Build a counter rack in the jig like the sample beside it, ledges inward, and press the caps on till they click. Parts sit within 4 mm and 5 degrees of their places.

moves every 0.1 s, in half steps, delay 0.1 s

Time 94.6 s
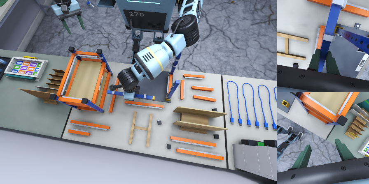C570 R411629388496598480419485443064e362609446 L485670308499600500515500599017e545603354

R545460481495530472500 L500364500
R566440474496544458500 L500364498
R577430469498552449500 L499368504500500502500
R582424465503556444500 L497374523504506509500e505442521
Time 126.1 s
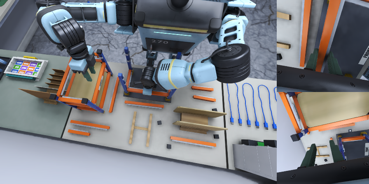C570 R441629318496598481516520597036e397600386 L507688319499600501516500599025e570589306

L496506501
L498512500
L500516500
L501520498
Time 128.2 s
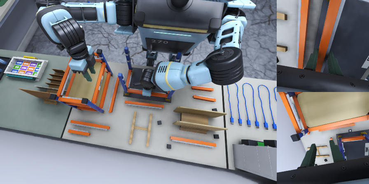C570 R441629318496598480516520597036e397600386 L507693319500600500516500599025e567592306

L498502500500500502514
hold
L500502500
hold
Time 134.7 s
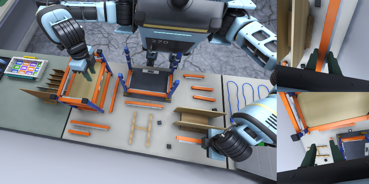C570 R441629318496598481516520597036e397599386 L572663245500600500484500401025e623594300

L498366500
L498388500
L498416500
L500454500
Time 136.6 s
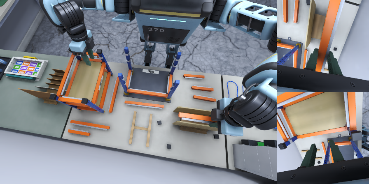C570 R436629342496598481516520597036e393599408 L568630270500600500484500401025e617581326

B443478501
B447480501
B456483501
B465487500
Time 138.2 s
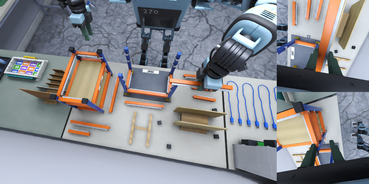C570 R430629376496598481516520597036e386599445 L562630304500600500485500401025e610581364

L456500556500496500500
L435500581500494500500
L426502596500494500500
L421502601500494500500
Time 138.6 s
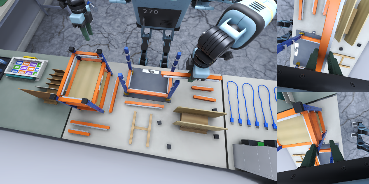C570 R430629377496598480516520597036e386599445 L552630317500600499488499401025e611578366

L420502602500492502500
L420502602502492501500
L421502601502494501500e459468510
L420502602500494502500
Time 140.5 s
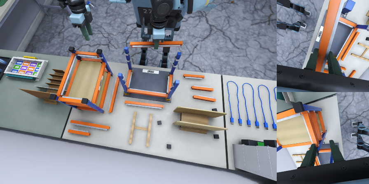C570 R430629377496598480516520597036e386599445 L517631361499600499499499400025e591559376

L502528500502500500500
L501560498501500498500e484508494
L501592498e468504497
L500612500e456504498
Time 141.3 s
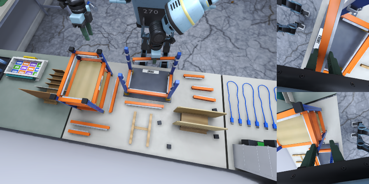C570 R430629377496598481516520597036e386599445 L517667361500600500499500400025e578563374

L500602502e436540491
L500576500e450532496
L500540500e473518498
L500510500e490506500
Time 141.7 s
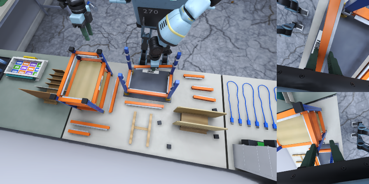C570 R430629376496598481516520597036e386599445 L517687361500600500499500400025e564571372

hold
hold
L485500499
L475500500
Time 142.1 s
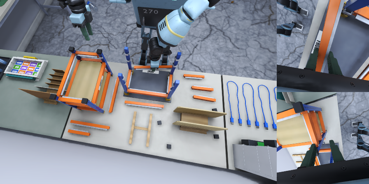C570 R430629377496598480516520597036e386599445 L517688361500600500499500400025e563572372

L477500497500504500500
L484500492500508502500
L491500488500512502500
L496498484500512500500
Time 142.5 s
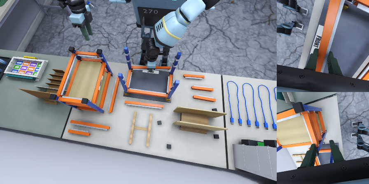C570 R430629377496598480516520597036e386599445 L513688360499600500495500400025e561574372

L497498486500512500500
L497500488500510500500
L498500492500508500500
L501500494
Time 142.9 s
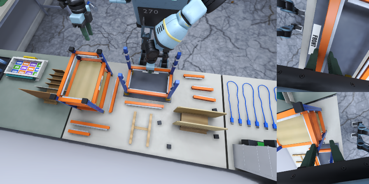C570 R430629377496598480516520597036e386599445 L512688357500600500486500401025e563576370

L501500496500502500500
L503502497500502500500
L502506500
L500512502
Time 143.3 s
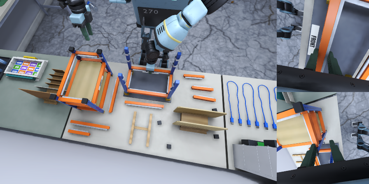C570 R430629377496598480516520597036e386599445 L513688356500600500484500401025e563577369

L500516502
L500520502
L500520500
L498516500
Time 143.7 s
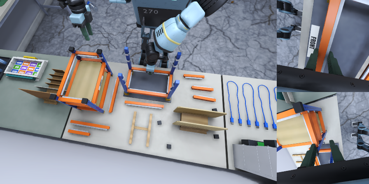C570 R430629377496598480516520597036e386599445 L513692357500600500484500401025e562579369

hold
L500502500
hold
hold
L500502500500500500514
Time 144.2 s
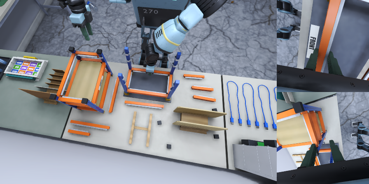C570 R430629377496598480516520597036e386599445 L512694357500600500484500401025e561580368

hold
hold
hold
L500482500
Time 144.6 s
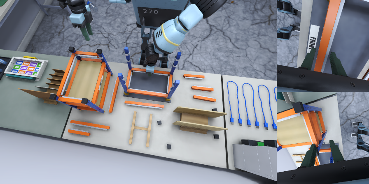C570 R430629377496598480516520597036e386599445 L512694357500600500484500401039e561580368

L500452500
L500418500
L500390500
L500374500
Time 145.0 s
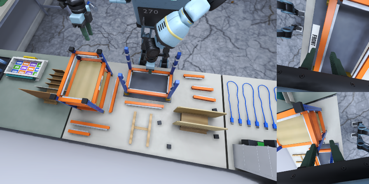C570 R430629377496598480516520597036e386599445 L512681356500600500484500401039e564574370

L500370500
L501370498502502500500
L505370495500506500500e559468515
L521392487500524500500e572496491
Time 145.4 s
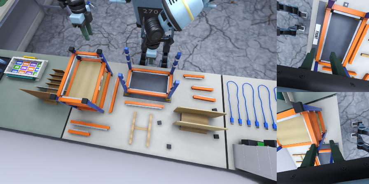C570 R430629377496598480516520597036e386599445 L513652356500600500483500401039e575561377

L546428468500550500500e585526469
L563468454502570500500e590552454
L570500448502576500500e580558458
L571516446500578500500
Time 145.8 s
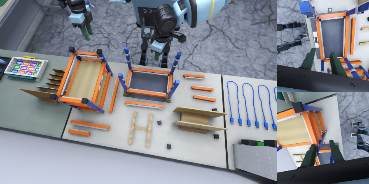C570 R430629377496598480516520597036e386599445 L523639349499600500446500416039e593564372

L570520450500578500500
L568518451500580500500
L570518450498580500500
L570518450498580500500
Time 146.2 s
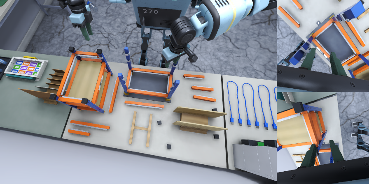C570 R430629377496598480516520597036e386599445 L538643338500600500408500460039e607575367

L570518450500578500500e547532499
L568520449500580498500
L564518448500580500500
L557520447500578500500
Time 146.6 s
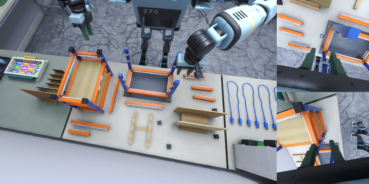C570 R430629377496598480516520597036e386599445 L553647327500600500401500517039e618583366

L552522442498580500500
L539524439498580500500
L528526436500580500500e486526485
L517528432500580500500
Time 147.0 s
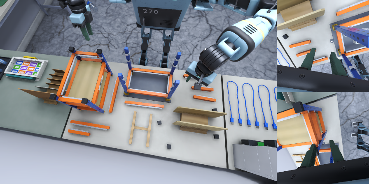C570 R430629377496598480516520597036e386599445 L564652314499600500428499569039e623591365

L506530429498580500500
L498534424498580500500
L491534422498580500500
L489532429500572500500
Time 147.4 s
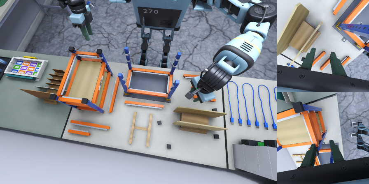C570 R430629377496598480516520597036e386599445 L565659299499600500478500598039e615598360

L490528443500558498500
L491518463498540499500
L496506482498518500500
hold
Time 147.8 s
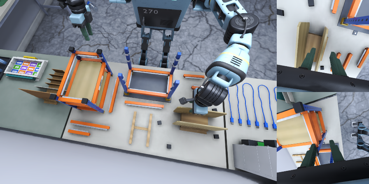C570 R430629376496598480516520597036e386599445 L563664288500600500516500599039e601605355

hold
hold
L530504497498500500491
L562512493
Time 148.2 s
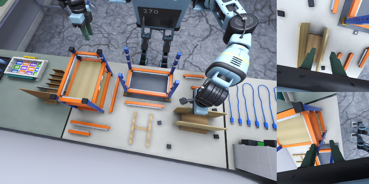C570 R430629377496598480516520597036e386599445 L563664288499600500516500599039e600605355

L580526491
L574538490
L550548494500498498500
L522550497
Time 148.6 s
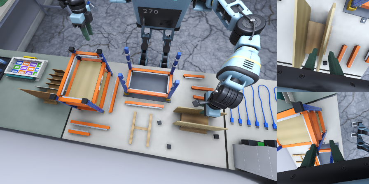C570 R430629377496598480516520597036e386599445 L579670286499600499516501599030e609608357

L506532499500500500500
hold
L498500500
hold
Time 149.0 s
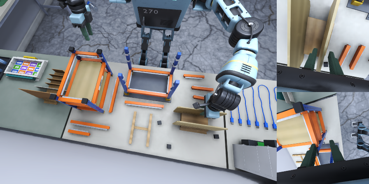C570 R430629377496598480516520597036e386599445 L581676286499600499515501599030e611611357

L500500500500500500470
hold
hold
hold
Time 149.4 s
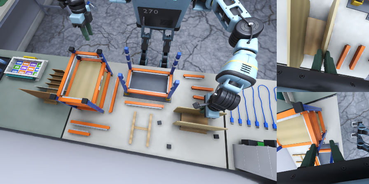C570 R430629377496598480516520597036e386599445 L581676286499600499515501599006e611611357

L500494500
L500466500
L495432503498500500500
L479406517492500500500e524438513
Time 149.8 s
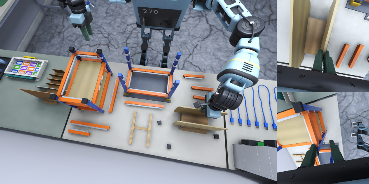C570 R430629376496598481516520597036e386599445 L581671286499600499515501599005e611610357

L462396532488500501500
L449392543482500502500
L440396549481500505500
L438398552481500505500
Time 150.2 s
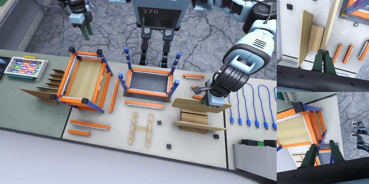C570 R430629377496598480516520597036e386599445 L572649293498599488515512598005e617597361

L438398552480500503500
L436398552478500503500
L435398555479500505500e498440525
L434406557478500503500
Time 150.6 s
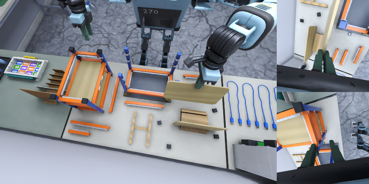C570 R430629377496598481516520597036e386599445 L558627305496596472515528595005e621585366

L427414563478502503500
L418430569478502503500
L411444577476500504500
L408466580476500504500e455452517
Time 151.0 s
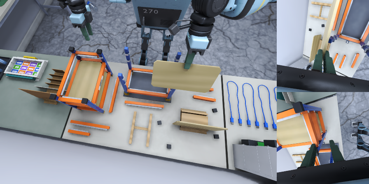C570 R430629377496598481516520597036e386599445 L542610319493590457514544589005e617573371

L407482582479500505500e444466507
L403496585481500505500e434480497
L407512582480500503500
L423542566482502502500
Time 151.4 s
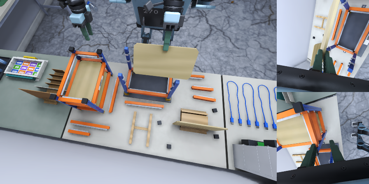C570 R430629377496598481516520597036e386599445 L521607337491581443512558580005e605566372

L445570546488502503500
L470594522494500501500
L490604502
L499610496e479538474
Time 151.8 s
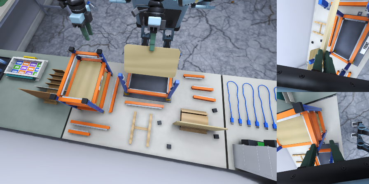C570 R430629377496598480516520597036e386599445 L511623345490576436512565575005e592566370

L499608496
L500606498
L500604498
L501594496
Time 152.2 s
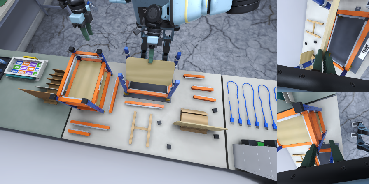C570 R430629377496598480516520597036e386599445 L511647344490576436512565575005e587576364

L501574496e480540484
L500540500e490520492
Le496502499
hold
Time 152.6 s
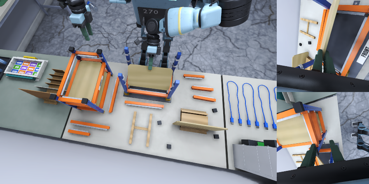C570 R430629376496598481516520597036e386599445 L511660344490576436512564575005e583585360

hold
hold
hold
L501500498
hold
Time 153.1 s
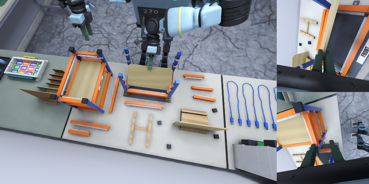C570 R430629376496598481516520597036e386599445 L511660344490577436512564576005e583584361

hold
L500498500
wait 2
L499506496499500502500
L498514492
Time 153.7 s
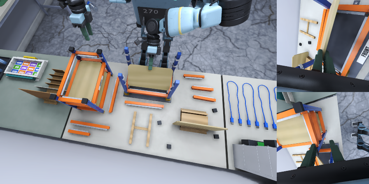C570 R430629377496598480516520597036e386599445 L511660343490576436512565575005e583584361

L500520490
L497520488
L498520492
L499516496
